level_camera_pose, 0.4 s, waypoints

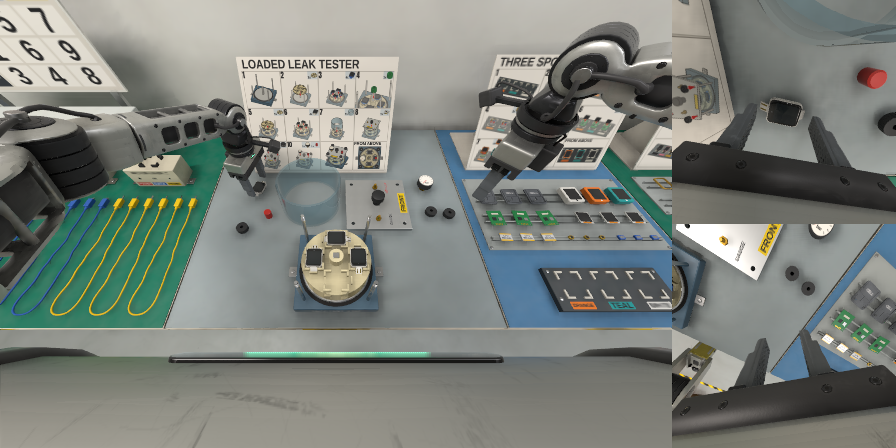R 290 327 290, 0 100 0, 71 0 71, 40. L -234 495 453, 0 100 0, -24 0 -97, 66. Base. Head 0 58. Camera 526, 0 85 53, 100 0 0
R573582323500600500571500571040 L442624363500600500476500403066 B500500500 E500500

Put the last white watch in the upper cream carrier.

R572582323 L442626363500600501476501403030 B501500500 E505499
